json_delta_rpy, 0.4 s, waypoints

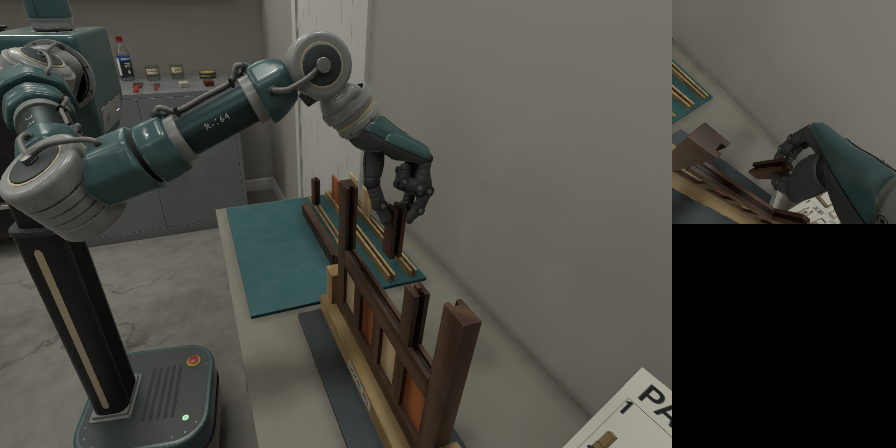R 604 -484 305, 4 -25 -97, 99 15 0, 15, tips 15 30 124, 24 60 126, 6 61 126, -10 42 56, -22 42 51. Base. Camera 425 -944 571, 17 85 -51, 98 -19 1

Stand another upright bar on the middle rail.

{"arm": {"position": {"x": -25.2, "y": -52.6, "z": -22.2}, "rotation": {"roll": -0.2, "pitch": 0.0, "yaw": -0.1}, "grip": 0.00, "thumb": {"thumb_x": 1.2, "thumb_y": 15.7, "thumb_z": -4.8}, "index": {"index_x": -1.6, "index_y": -8.5, "index_z": -2.7}, "middle": {"middle_x": -0.1, "middle_y": -7.8, "middle_z": -3.7}, "ring": {"ring_x": -0.2, "ring_y": 0.2, "ring_z": -0.1}, "little": {"little_x": 0.8, "little_y": -0.8, "little_z": 0.4}}, "base": {"forward": -0.1, "left": 0.0, "turn_left": 0.0}}
